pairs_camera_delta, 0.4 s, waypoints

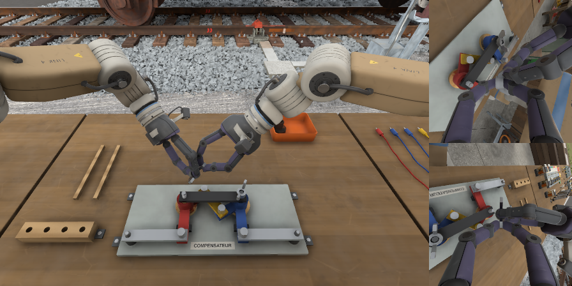R -23 50 478, -69 60 40, -69 -71 -14, 0, tips 0 -8 146, 0 9 146. L -49 68 479, 57 81 14, 51 -22 -83, 2, tips 0 9 144, 0 -10 144. Base. Head 0 45. Camera 542, 0 -70 -71

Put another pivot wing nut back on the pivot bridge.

R: position x=+0 y=+0 z=+0 grip=-1 thumb thumb_x=+0 thumb_y=+14 thumb_z=-7 index index_x=+0 index_y=-18 index_z=-10 | L: position x=+0 y=+0 z=+0 rotation rx=+0.0 ry=+0.0 rz=+0.1 grip=+11 thumb thumb_x=+0 thumb_y=+9 thumb_z=+0 index index_x=+0 index_y=-8 index_z=+0 | base forward=+0 left=+0 turn_left=+0.0
